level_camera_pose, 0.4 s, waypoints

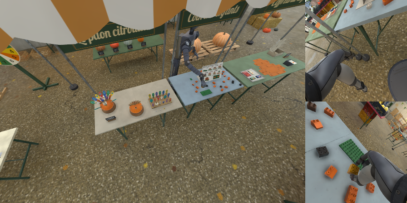R 839 1398 1223, -1 100 1, 59 1 -81, 14, tips 16 27 124, 17 67 125, 6 45 63, -10 43 56, -22 42 51. L 895 1413 2078, -5 100 2, -84 -6 53, 96, tips 15 12 123, 21 -106 124, 4 -106 125, -13 -107 122, -28 -104 102. Base. Camera 2259, -3 83 55, 100 4 0
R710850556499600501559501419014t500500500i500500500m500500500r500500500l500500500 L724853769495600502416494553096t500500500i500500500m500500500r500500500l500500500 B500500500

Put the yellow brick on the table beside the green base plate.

R709859553500600500557501418000t505535485i504465484r500499500 L724853770
